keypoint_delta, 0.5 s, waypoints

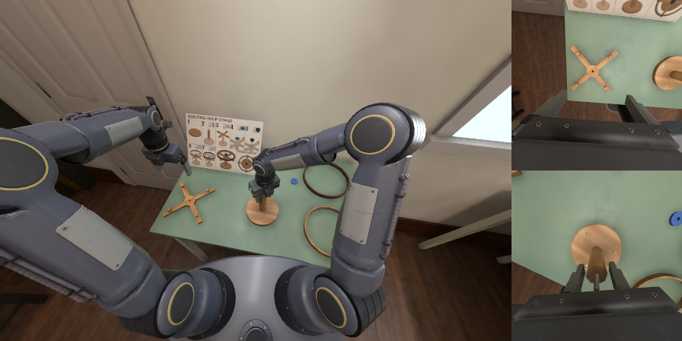R 32 630 354, 0 100 0, 89 0 45, 45. L -306 502 396, 0 100 0, 98 0 -18, 110. Base. Camera 763, 0 79 62, 100 0 0

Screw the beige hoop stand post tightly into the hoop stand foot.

R500500500565501465434501535 L500500500
